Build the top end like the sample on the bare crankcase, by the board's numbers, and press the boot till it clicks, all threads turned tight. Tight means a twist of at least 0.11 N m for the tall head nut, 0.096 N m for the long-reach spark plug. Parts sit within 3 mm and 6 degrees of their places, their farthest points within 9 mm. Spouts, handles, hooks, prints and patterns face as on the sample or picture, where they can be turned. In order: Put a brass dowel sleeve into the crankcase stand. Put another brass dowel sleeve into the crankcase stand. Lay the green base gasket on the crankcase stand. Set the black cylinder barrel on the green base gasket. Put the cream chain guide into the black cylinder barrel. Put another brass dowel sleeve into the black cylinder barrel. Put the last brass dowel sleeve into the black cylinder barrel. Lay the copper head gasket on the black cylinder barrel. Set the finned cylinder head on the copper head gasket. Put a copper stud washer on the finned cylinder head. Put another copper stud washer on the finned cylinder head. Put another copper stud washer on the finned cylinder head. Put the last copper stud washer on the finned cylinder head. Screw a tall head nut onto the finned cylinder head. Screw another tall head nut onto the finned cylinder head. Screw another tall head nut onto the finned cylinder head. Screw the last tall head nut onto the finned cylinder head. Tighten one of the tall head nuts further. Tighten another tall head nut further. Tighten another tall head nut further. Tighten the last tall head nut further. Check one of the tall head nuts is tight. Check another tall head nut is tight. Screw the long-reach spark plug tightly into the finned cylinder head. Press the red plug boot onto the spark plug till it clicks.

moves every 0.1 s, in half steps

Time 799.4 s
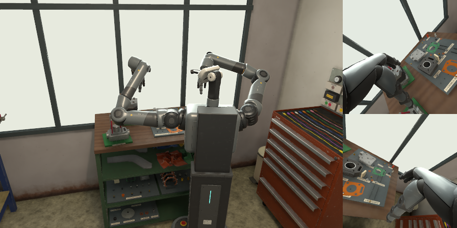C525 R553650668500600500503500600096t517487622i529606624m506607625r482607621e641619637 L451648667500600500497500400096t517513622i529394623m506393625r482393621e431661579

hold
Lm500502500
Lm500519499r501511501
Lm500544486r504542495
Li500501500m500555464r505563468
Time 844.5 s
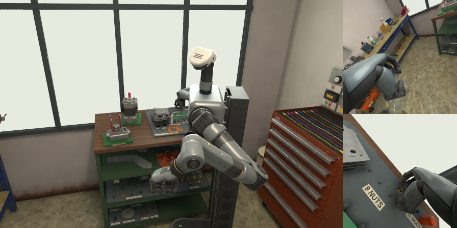C525 R520737776500600500448500585000t517534606i525556608m506544571r487540564e565676673 L496668435500600500597500475010t518472607i526435609m506456575r487460567e587667459

Rm500500497r500500497
Rm500500497r500500497
Rt501505498i500494498m500500497r500500497
R500496500
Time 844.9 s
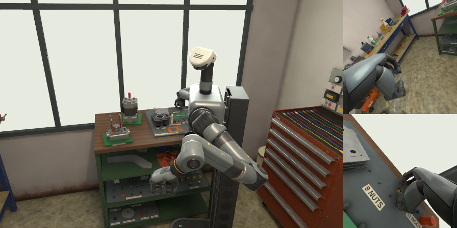C525 R520737776500600500448500585000t517534607i525556608m506544568r487540560e565676673 L496668435500600500597500475010t518472607i526435609m506456575r487460567e587667459

R500490500m500500497r500501498
R498484499
R495476496
R491466489m500501498r500501499
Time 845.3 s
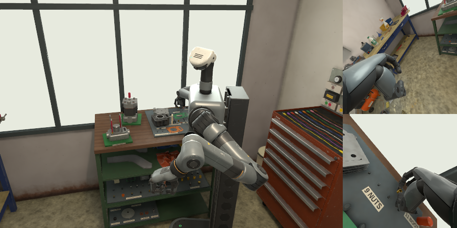C525 R519733776500600500448500585000t517534607i525556609m506544565r487541558e566676673 L496668435500600500597500475010t518472607i526435609m506456575r487460567e587667459

R472450469500498500500
R452438448500494500500
R437438432500492500500
R427442422499490502500e524504485
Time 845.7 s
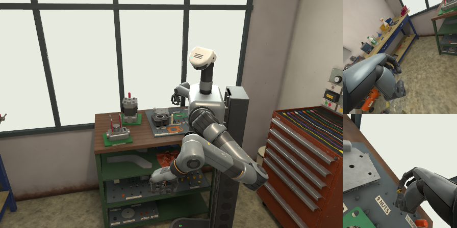C525 R510721766500600501445499584000t517534607i525556609m506545563r487542557e572677670 L496668435500600500597500475010t518472607i526435609m506456575r487460567e587667459

R421448416499490502500e517502489
R421452416500490500500
R420456413498488499500
R420458413498488499500
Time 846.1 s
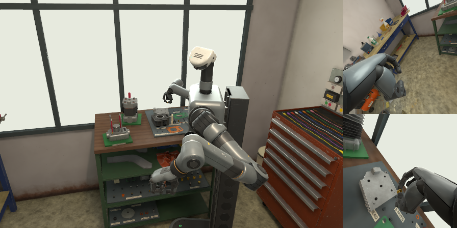C525 R494710747500600501439499579000t517534607i525556609m506545563r487542557e574678668 L496668435500600500597500475010t518472607i526435609m506456575r487460567e587667459

R418458413500488500500
R417460415499490502500
R418462413499490502500
R418464413500490500500
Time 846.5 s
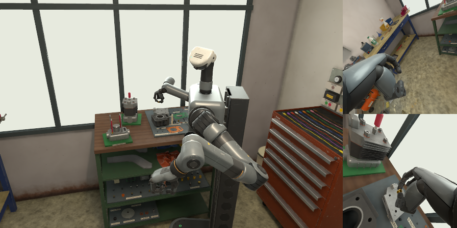C525 R478702731499600502433498575000t517534607i525556609m506545563r487542557e570679669 L496668435500600500597500475010t518472607i526435609m506456575r487460567e587667459

R418464413500488500500
R418464413500488500500e454492522
R419466411500490500500e450490523
R419466411499490502500
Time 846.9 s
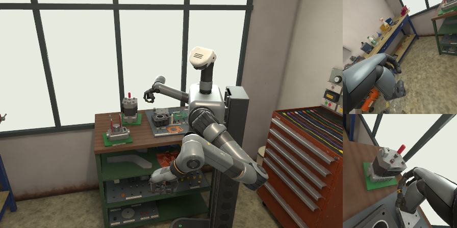C525 R461695712500600502427498569000t517534607i525556609m506545563r487542557e560678673 L496668435500600500597500475010t518472607i526435609m506456575r487460567e587667459

R418468413499488502500
R418470413500488500500
R416472412498490499500
R416474412497490501500
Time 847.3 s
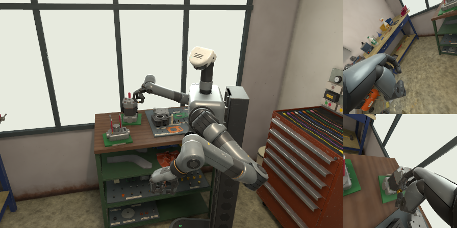C525 R441687690500600503422498562000t517534607i525556609m506545563r487542557e544676676 L496668435500600500597500475010t518472607i526435609m506456575r487460567e587667459

R417478410499488502500
R417484408501488503500
R419494411499490502500
R422504414499490502500
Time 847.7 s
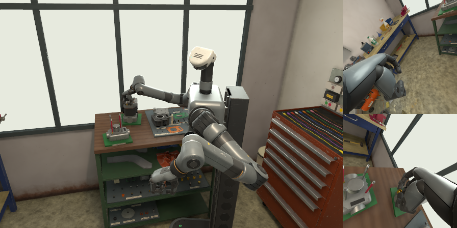C525 R423684670499600503417498556000t517534607i525556609m506545563r487542557e524674675 L496668435500600500597500475010t518472607i526435609m506456575r487460567e587667459

R435524431
R455542453500496500500
R477542475
R496530494
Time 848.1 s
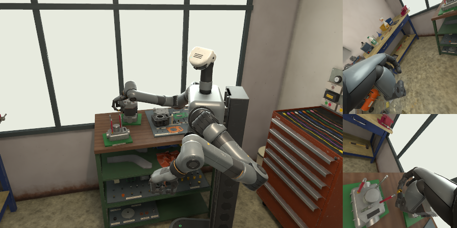C525 R412690659499600503415498553000t517534607i525556609m506545563r487542557e515676670 L496668435500600500597500475010t518472607i526435609m506456575r487460567e587667459

R502518501
R502508501
hold
R500502500
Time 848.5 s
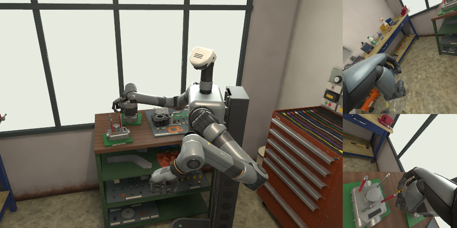C525 R412693659499600503415498553000t517534607i525556609m506545563r487542557e516677669 L496668435500600500597500475010t518472607i526435609m506456575r487460567e587667459

hold
hold
hold
hold
R503498499499500502500t502507498i499492495r500501499
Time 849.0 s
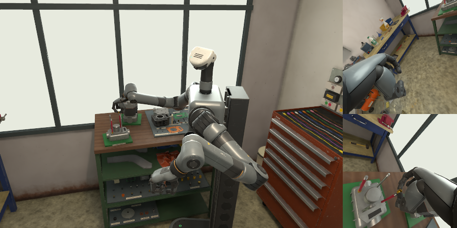C525 R412693659499600503415497553000t517534607i525556609m506545563r487542557e516677669 L496668435500600500597500475010t518472607i526435609m506456575r487460567e587667459

R505496498
R505498498497500501500t502508498i499491495
R503504499e504498506
R500508500
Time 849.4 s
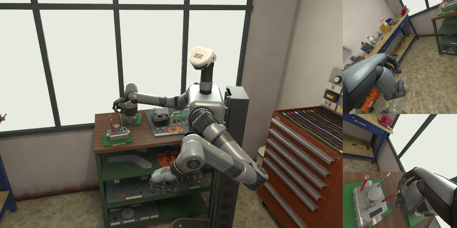C525 R413693658498600502415497553000t516534608i525555609m506545563r486543556e517677670 L496668435500600500597500475010t518472607i526435609m506456575r487460567e587667459

R499506502t503509497
R500506500
hold
R500506500
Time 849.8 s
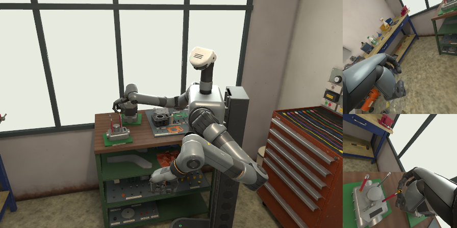C525 R413694659498600502415497553000t517534608i525555609m506545563r486543556e518677670 L496668435500600500597500475010t518472607i526435609m506456575r487460567e587667459

R500510500
hold
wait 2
R500504500t502504499i500495498
R500500500t500500501i500499500
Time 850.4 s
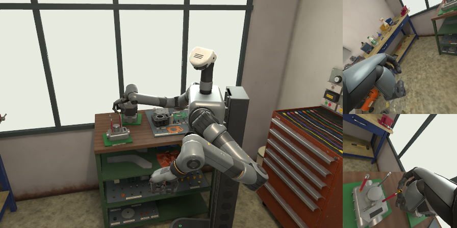C525 R413694659497600501415497553000t517535608i525555609m506545563r486543556e518677670 L496668435500600500597500475010t518472607i526435609m506456575r487460567e587667459

R500494500502500501500t500499500i500501500
R500488500504500499500t500498500i500502500
R500484500t500498499i500502499
R501482498502500501500t500498499i500502499
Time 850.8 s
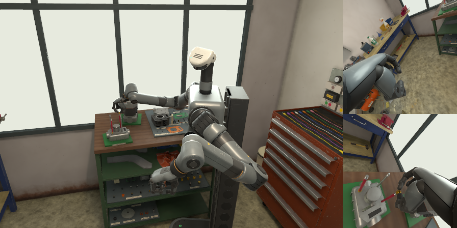C525 R413693659498600503415497553002t516533608i525557609m506545563r486543556e517677670 L496668435500600500597500475010t518472607i526435609m506456575r487460567e587667459

R501488498t500499500i500503500m500499503r500499503
R500492500t501500500m500499507r500498506
Rm500499509r500497506
Rr500498506
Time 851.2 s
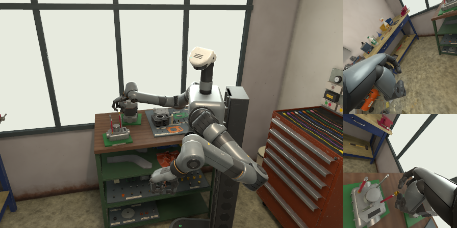C525 R413690659497600504415496553004t517531608i525560609m506544569r487541561e516676670 L496668435500600500597500475010t518472607i526435609m506456575r487460567e587667459

Rm500500505r500499505
hold
hold
hold
Rt500505500i499495500m500500501
